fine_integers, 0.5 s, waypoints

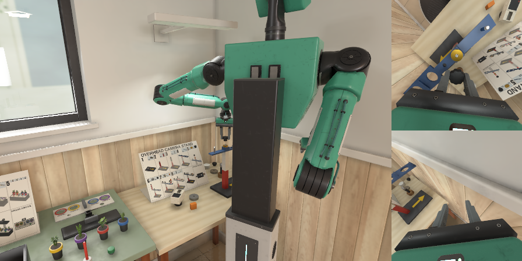R 358 -119 333, 71 30 -64, 39 -92 0, 43. L 360 344 340, 1 0 -100, -27 96 0, 34. Base. Camera -906 -241 766, 82 52 -26, 53 -85 -3
35771,-11852,33346,-26481,-5380,-12360,4262,35995,34438,33968,-4269,30977,31,3368,0,0,0

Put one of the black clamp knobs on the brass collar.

35772,-11865,33347,-26485,-5376,-12354,4262,32069,32118,34745,-4663,30957,56,2433,1,-2,-4
